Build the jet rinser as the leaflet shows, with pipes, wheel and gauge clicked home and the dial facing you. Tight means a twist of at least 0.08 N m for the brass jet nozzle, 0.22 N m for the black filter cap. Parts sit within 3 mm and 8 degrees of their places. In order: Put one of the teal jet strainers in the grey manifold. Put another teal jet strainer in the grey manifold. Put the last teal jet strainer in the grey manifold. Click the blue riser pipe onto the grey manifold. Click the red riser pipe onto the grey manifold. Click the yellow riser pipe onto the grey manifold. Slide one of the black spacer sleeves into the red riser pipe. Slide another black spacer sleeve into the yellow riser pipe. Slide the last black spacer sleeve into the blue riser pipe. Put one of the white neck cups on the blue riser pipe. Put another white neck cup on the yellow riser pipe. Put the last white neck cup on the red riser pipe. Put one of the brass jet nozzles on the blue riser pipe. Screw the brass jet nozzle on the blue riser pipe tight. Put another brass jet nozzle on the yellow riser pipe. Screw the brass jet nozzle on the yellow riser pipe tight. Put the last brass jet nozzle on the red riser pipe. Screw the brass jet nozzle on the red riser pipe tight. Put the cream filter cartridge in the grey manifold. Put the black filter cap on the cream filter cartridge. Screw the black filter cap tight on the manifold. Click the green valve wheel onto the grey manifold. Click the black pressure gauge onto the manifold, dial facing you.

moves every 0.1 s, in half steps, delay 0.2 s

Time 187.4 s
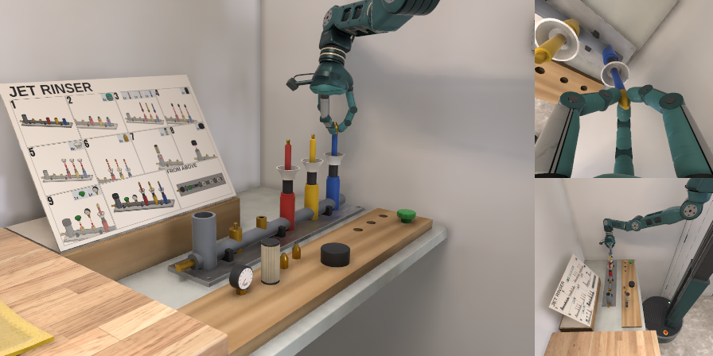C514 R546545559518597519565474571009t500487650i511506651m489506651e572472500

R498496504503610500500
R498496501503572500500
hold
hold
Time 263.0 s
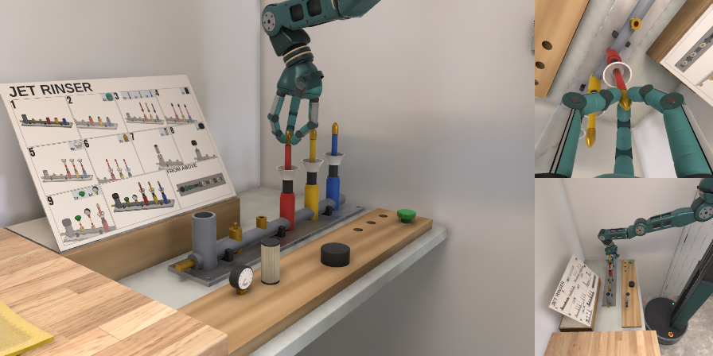C514 R517544522483598511417479552010t500487651i512507651m488507652e555465477

Rt500508496i489493493m511494494
Rt500499500i500500501m500500501
Ri501500500m499501500
R501496502500498500500t500498500i501501500m499501500
R501500502500476500500i501501499m498501499
R501502502500438500500t500498500i501501499m497501500
R501502502500408500500t500494500i504502499m495503500
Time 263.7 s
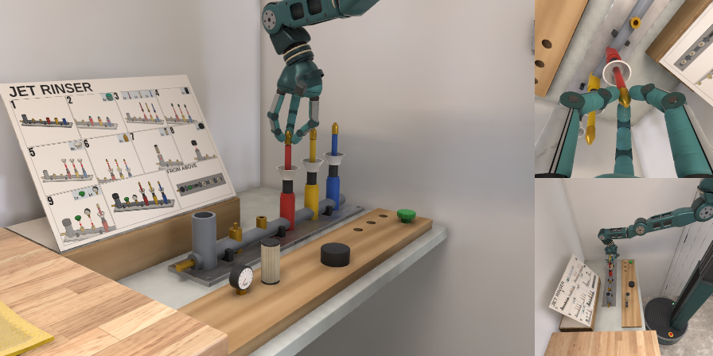C514 R517543522482598511416479551015t500484652i515509653m487508652e555465477

R501502502500394500500t500493501i505503500
R500500503500392500500t500495500m496502500
R500500503500390500500i502501501
R498500501500390500500
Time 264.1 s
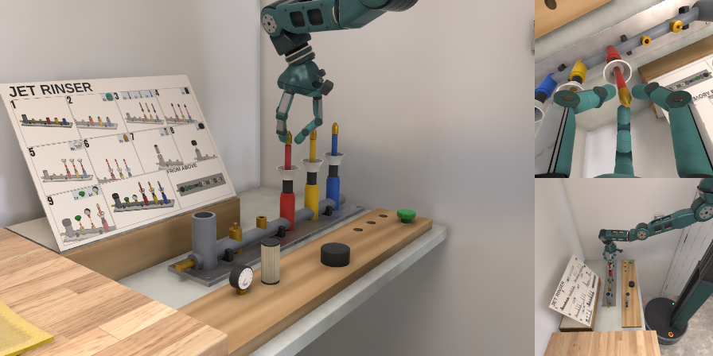C514 R517544523479598496404479482027t500478652i519511652m482510652e556474473

R498502501502392499500
R497502500502392499500t500500501
R497500500500392500500
R496500501500390500500
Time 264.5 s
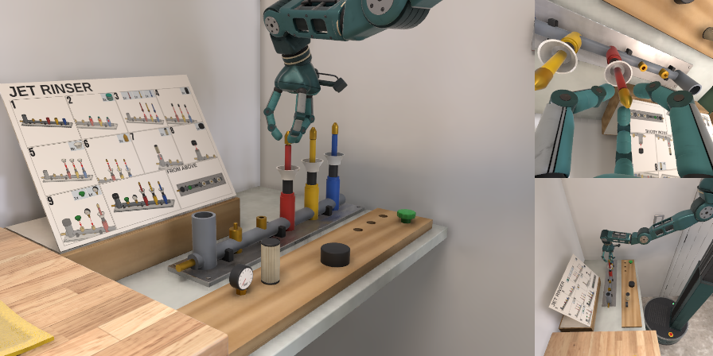C514 R517544523488598483443479420028t500477652i520511653m481511652e559481470

R498500501500392500500
R497500500500392500500
R499500498500392500500
R498500501501414502500
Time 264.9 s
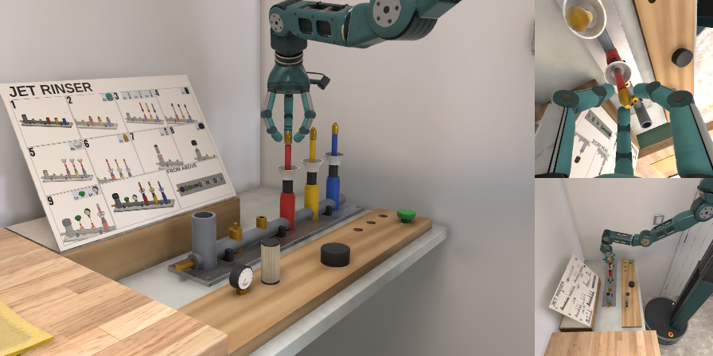C514 R517544522504598479514479403028t500477653i520511653m481511652e561485468

R501500502501456502500
R500500500500488500500
hold
R500500500500500500500
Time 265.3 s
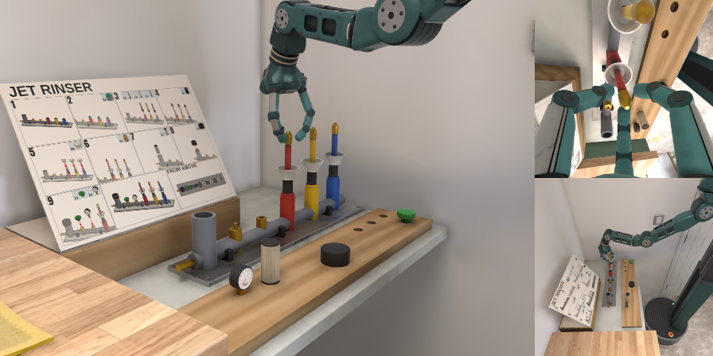C514 R517544523511598482550479416028t500477653i520511653m481511652e563486468

hold
hold
Rt500506500i495497500m503498501
R500500500500502500500
Rt500506500i495497500m504498501
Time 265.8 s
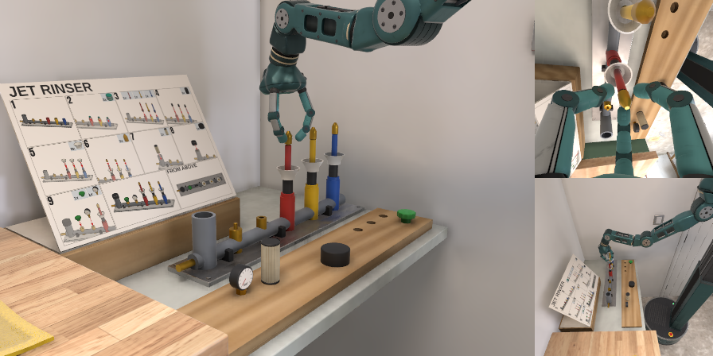C514 R517544523511598482550479416028t500478653i520511653m481511652e563486468

R500500500500502500500t500505500i495497500m505497500
R500500500500502500500t500505498i494497497m506496497
Rt500515493i482490490m518489489
R500500500500502500500t500501500i499499500m503498499
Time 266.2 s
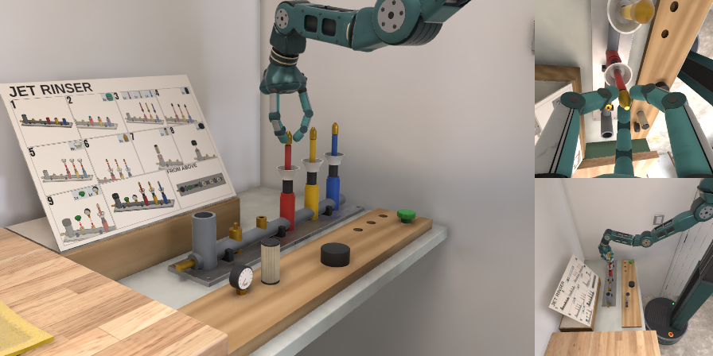C514 R517544523510598482549479415015t500485653i514508653m485509653e563486468

R500498500500508500500i499499500m502499499
R502498499500542500500t500505498i492495496m509495496
R503500500500576500500t500511494i485491491m516491491
R503500500500600500500t500509495i488493493m513492493
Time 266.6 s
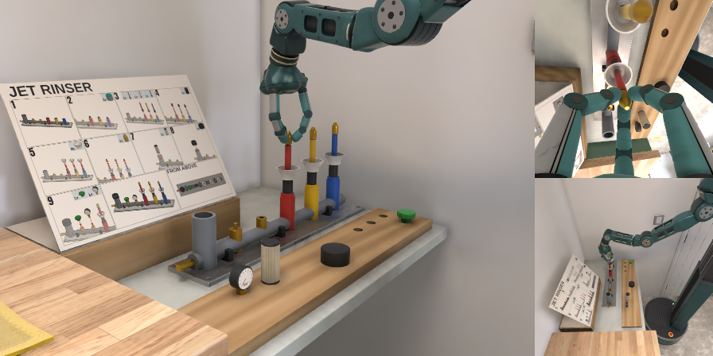C514 R517544523510598482545479413013t500487653i513508653m486508653e562486468

R503500500500606500500t500506496i491495494m510494494
R503498500500610500500t500505497i492495495m510495495
R503498500500608500500t500506497i491495495m510494494
R502498499500608500500t500510495i486492492m515492491
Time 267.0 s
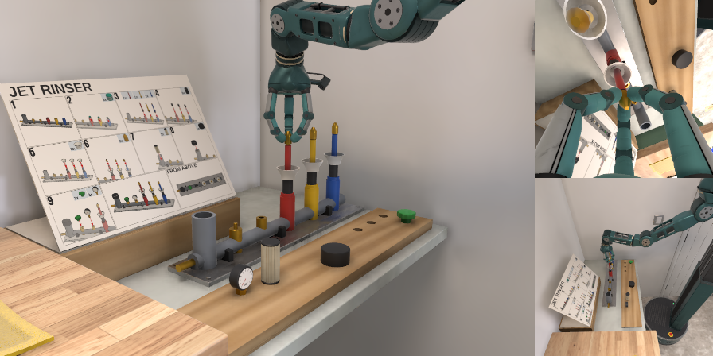C514 R517544523495598480479479404011t500488651i512507652m487508652e560483469

R502498499500610500500t500514493i481489488m520489488
R502498499500610500500i480489487m520489487
R500498497500608500500
R499498498500608500500i481489488m519489488
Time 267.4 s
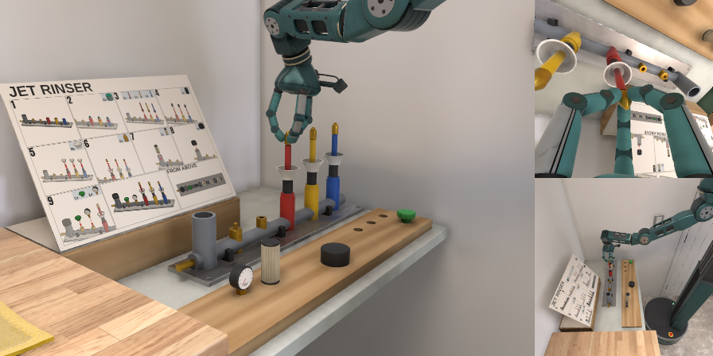C514 R517544522482598489419479446010t500488651i512507652m487507652e558478471

R499498498498608501500t500512494i482490489
R499498498498610501500m518490489
R497498500498604501500
R498498501498568501500t500511494i483490490m517491490
